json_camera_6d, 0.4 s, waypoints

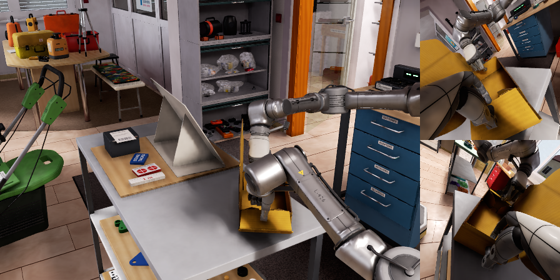R 172 135 1329, 1 92 39, -19 39 -90, 1, tips 18 38 120, 20 60 121, 7 49 68, -11 46 60. L 148 203 1117, 3 87 50, -2 50 -87, 0, tips 18 -39 117, 20 -61 120, 7 -47 76, -11 -43 68. Base. Camera 692, -2 -92 -39
{"right": {"position": [0.172, 0.135, 1.329], "rotation": [0.982, 0.062, -0.180, -0.190, 0.387, -0.902], "gripper": 0.001, "thumb": [0.018, 0.038, 0.120], "index": [0.020, 0.060, 0.121], "middle": [0.007, 0.049, 0.068], "ring": [-0.011, 0.046, 0.060]}, "left": {"position": [0.148, 0.203, 1.117], "rotation": [0.999, -0.014, -0.033, -0.022, 0.500, -0.866], "gripper": 0.000, "thumb": [0.018, -0.039, 0.117], "index": [0.020, -0.061, 0.120], "middle": [0.007, -0.047, 0.076], "ring": [-0.011, -0.043, 0.068]}, "base": [0.000, 0.000, 0.000]}

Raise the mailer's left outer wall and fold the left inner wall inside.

{"right": {"position": [0.174, 0.141, 1.330], "rotation": [0.982, 0.054, -0.179, -0.186, 0.384, -0.905], "gripper": 0.000, "thumb": [0.020, 0.063, 0.109], "index": [0.024, 0.041, 0.107], "middle": [0.007, 0.048, 0.068], "ring": [-0.011, 0.046, 0.061]}, "left": {"position": [0.150, 0.223, 1.128], "rotation": [0.999, -0.008, -0.036, -0.029, 0.435, -0.900], "gripper": 0.000, "thumb": [0.018, -0.044, 0.119], "index": [0.021, -0.055, 0.118], "middle": [0.007, -0.047, 0.072], "ring": [-0.011, -0.044, 0.064]}, "base": [0.000, 0.000, 0.000]}
